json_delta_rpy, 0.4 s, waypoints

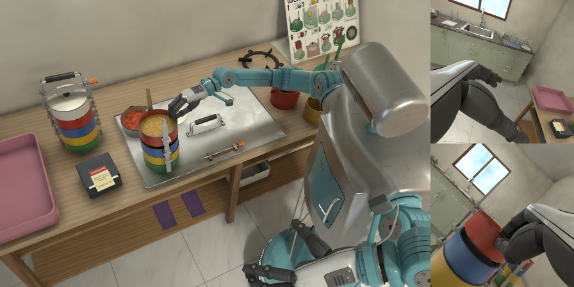R 560 -340 188, 61 28 -74, 66 34 67, 0, tips 18 51 116, 19 62 124, 5 61 127. L 436 317 545, 44 -72 -54, -82 -57 10, 96, tips 15 12 123, 21 -106 124, 4 -106 125. Base. Camera 596 560 1137, -12 -62 -77, -99 15 4

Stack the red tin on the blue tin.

{"right": {"position": {"x": 0.0, "y": 0.0, "z": -12.0}, "rotation": {"roll": 0.2, "pitch": -0.3, "yaw": 0.0}, "thumb": {"thumb_x": 4.4, "thumb_y": 18.1, "thumb_z": -11.4}, "index": {"index_x": 0.6, "index_y": -14.7, "index_z": -5.1}, "middle": {"middle_x": 0.2, "middle_y": -9.2, "middle_z": -4.4}}, "left": {"position": {"x": 0.5, "y": 0.4, "z": -0.8}, "rotation": {"roll": 0.0, "pitch": 0.0, "yaw": 0.1}}, "base": {"forward": -0.1, "left": 0.2, "turn_left": 0.0}}
